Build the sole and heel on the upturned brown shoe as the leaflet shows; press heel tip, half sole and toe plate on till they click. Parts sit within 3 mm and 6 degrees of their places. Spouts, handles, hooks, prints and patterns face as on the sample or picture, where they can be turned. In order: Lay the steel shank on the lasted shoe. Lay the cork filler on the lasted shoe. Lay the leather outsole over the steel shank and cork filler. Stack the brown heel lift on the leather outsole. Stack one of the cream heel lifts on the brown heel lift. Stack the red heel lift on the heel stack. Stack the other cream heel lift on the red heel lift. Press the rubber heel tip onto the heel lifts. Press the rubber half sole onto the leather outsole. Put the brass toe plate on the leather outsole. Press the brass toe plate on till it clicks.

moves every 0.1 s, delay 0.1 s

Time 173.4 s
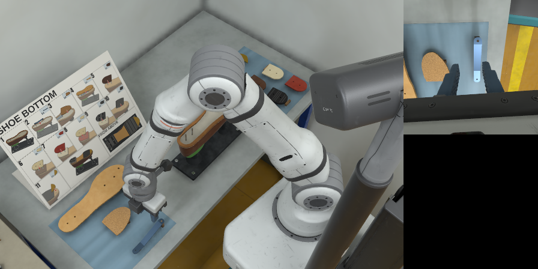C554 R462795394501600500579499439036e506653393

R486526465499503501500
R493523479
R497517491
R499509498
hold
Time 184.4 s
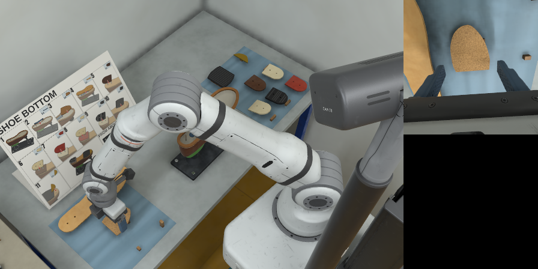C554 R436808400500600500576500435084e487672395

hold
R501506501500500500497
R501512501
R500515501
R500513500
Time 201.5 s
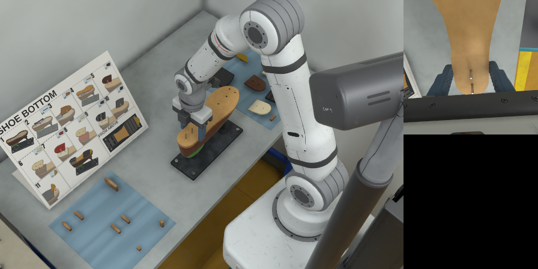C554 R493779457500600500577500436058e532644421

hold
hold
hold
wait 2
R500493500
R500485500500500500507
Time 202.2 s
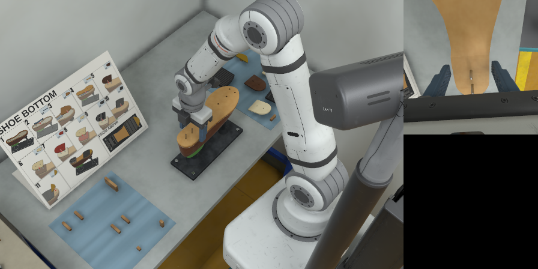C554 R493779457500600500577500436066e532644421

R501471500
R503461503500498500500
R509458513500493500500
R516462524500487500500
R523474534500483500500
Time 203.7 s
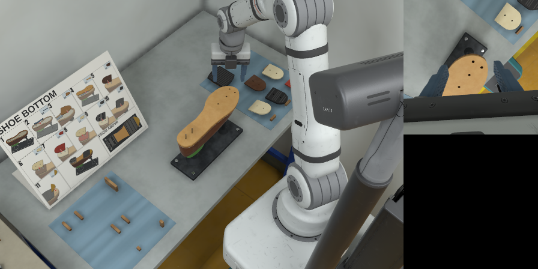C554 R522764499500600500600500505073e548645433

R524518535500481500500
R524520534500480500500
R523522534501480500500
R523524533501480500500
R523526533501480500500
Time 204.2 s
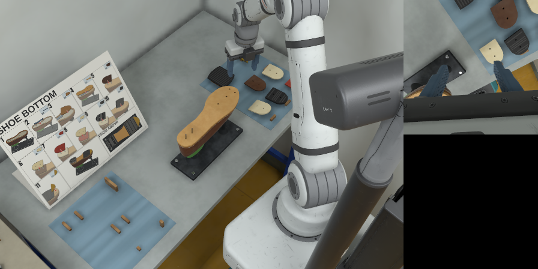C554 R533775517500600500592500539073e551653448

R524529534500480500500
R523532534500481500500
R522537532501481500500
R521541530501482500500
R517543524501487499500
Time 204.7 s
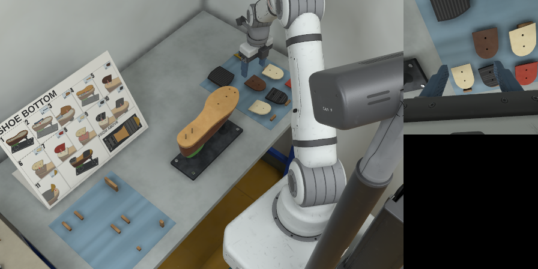C554 R545791534500600500574500568073e555668465

R512542517500493499500
R506532508
R503521503
R501509501
R500503500501500500500
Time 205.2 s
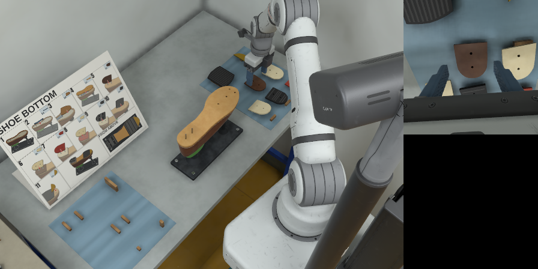C554 R549807540501600500567500574073e557682475

hold
hold
hold
R500507500500500500497
R501513501
R501516501
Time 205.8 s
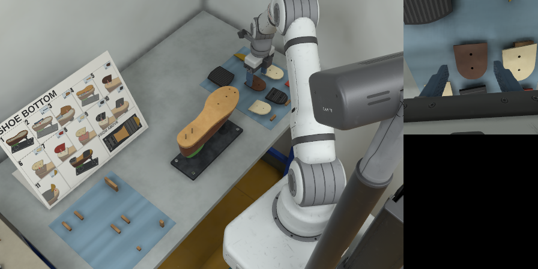C554 R549808540501600500567499574070e556683476

R500513501
R500509499
R500505500
R500502500
hold
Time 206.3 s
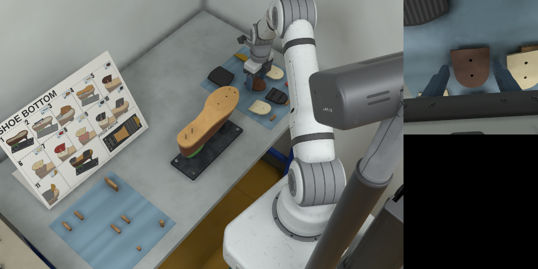C554 R549814540501600500567500574070e556687478

R500500500500501500480
hold
hold
hold
hold
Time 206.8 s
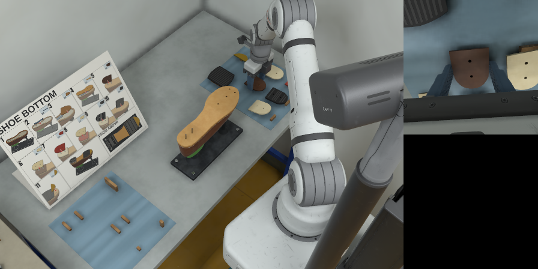C554 R549815540501600500568500574057e556688478

hold
R500493500
R500484500
R499469498500503500500
R498457495500507500500
R494448491500513500500
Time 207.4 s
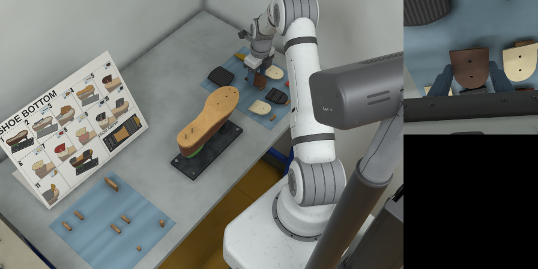C554 R549806540501600500570499572057e557683476

R490445486500517500500
R485449480499520500500
R482453475499520500500
R480460470499520500500
R478465468500520500500
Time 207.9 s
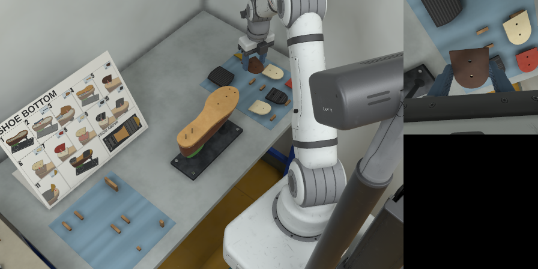C554 R543781531501600500588499547057e555665462

R476472465500520500500
R474476464500521500500
R474481463499521500500
R474483462499520501500
R473487461500520501500
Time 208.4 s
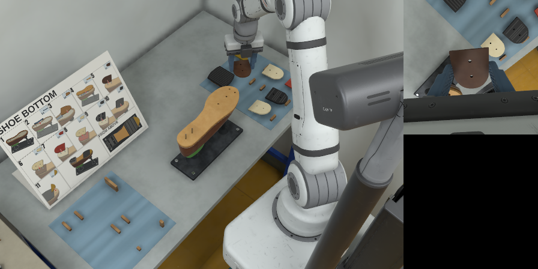C554 R530768512501600500599499513057e551651445

R472489460500521500500
R472492460500521500500
R472494460499520500500
R471496458499520500500
R470497457500521500500
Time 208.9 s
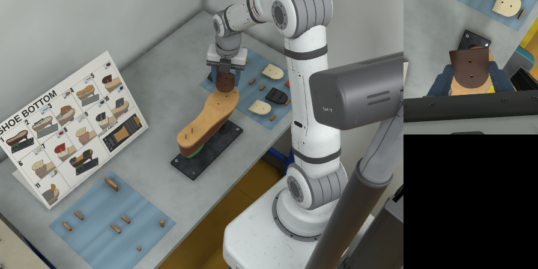C554 R517764492501600500597499477057e547644431

R469500456500521501500
R469502455500520501500
R468505453500520500500
R467507453500519500500
R468511455499515501500
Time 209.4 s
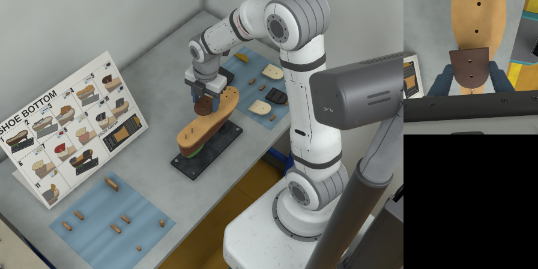C554 R501765469501600501583500445057e543640420

R472513461499509501500
R481513472
R489511483
R495506493
R498502499500501500500
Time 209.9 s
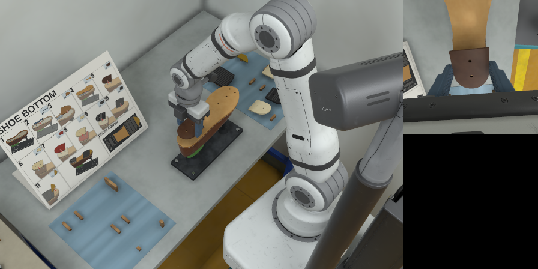C554 R491771454500600500577500436057e536641415

hold
hold
R500500500
R500502500
R500503500
R501504500
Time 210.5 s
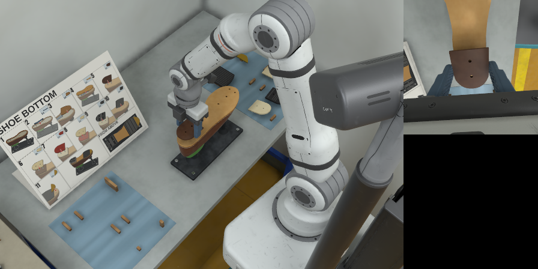C554 R490771454500600500576500435057e536641415

R501504500
R500505500
R500505500
R500505500
R500505500
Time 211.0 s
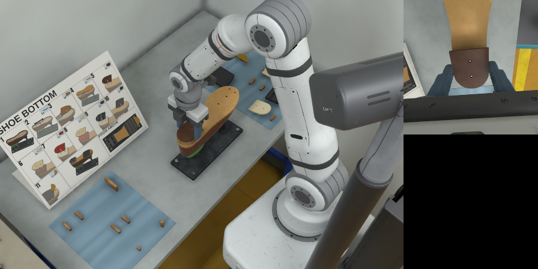C554 R491774454500600500576500435057e534642417

R500505500
R500505500
R500505500
R500505500
R500505499
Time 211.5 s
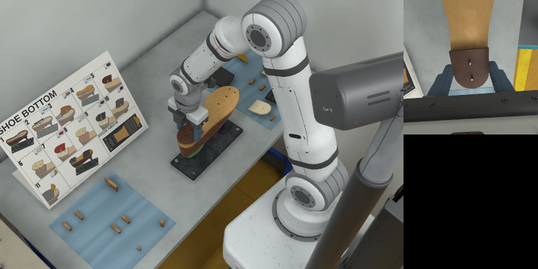C554 R491776454500600500576500435057e533643418

R500505499
hold
hold
hold
R500500500500500500510
R500500500500500500508
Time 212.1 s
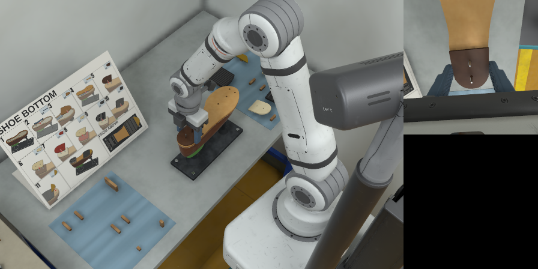C554 R490778454500600500576500435057e531644419

hold
hold
hold
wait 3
R501494500
R501485501500500500507
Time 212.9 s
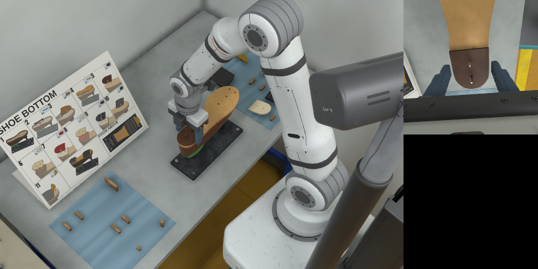C554 R490778454500600500576500435065e531644419

R503471503500498500500
R506461506499496501500
R515458515499490501500
R524461525498485502500
R530468531497481502500
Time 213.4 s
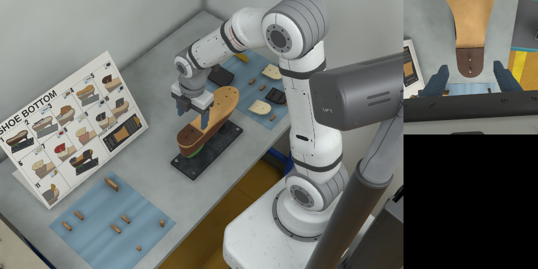C554 R495762458499600499582500443072e541639413

R533476533497480501500
R533483533498479501500
R533489533497480501500
R533493532497480501500
R533497532497480500500
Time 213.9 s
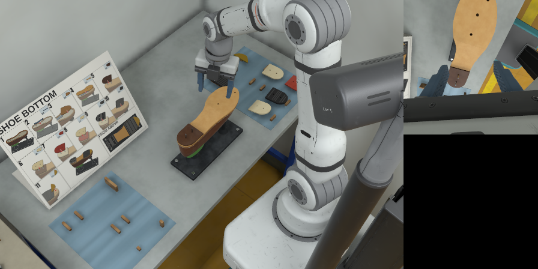C554 R511751475497600493597501474072e550637414

R533501532498479500500
R532505531497479500500
R531509530497480500500
R530513529497480500500
R530518528497480499500
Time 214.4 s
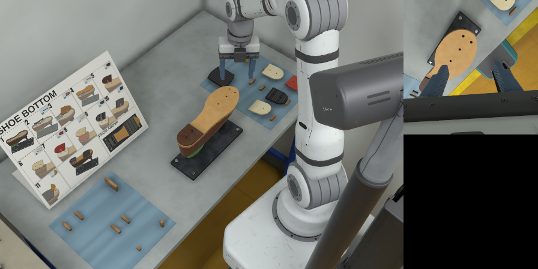C554 R527753490500599487600501509072e553641426

R529521527497480499500
R527526526497480499500
R525530524498480499500
R523534521498480499500
R521538519498480499500
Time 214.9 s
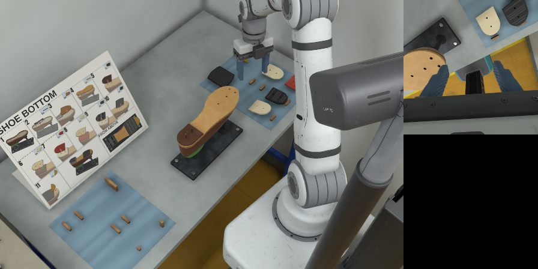C554 R540766504507598483590501543072e553649442

R518542516498480498500
R515546515498480498500
R512550512498480498500
R511553509498481498500
R507553505499486498500
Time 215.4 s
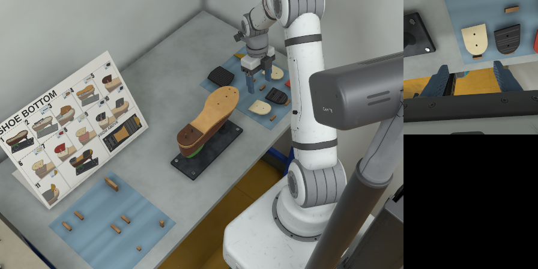C554 R548789511515597482570502572072e552662459

R504548503500492499500
R501536501
R501523500500499500500
R500511500
hold
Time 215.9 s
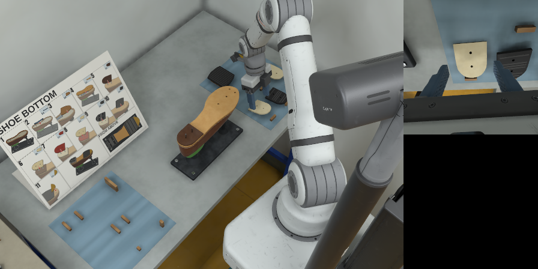C554 R550808513519597483562502579072e550675470

hold
hold
hold
R500500500500500500492
R501502500
R501504500501500500500
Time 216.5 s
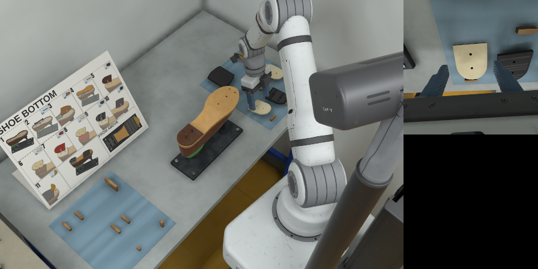C554 R550809513519597483562502579069e550676470

R501505499
R501505499501500499500
R502506499
R501506499
R501506499
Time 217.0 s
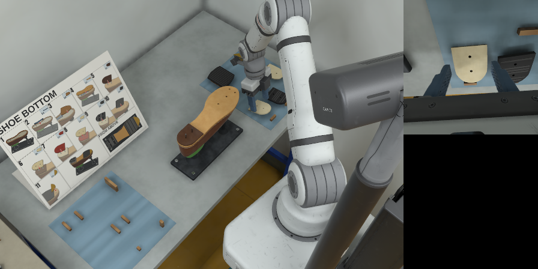C554 R551811513519597485562500579064e550677471

R501505498
R502505499
R502505499
R501506499
hold
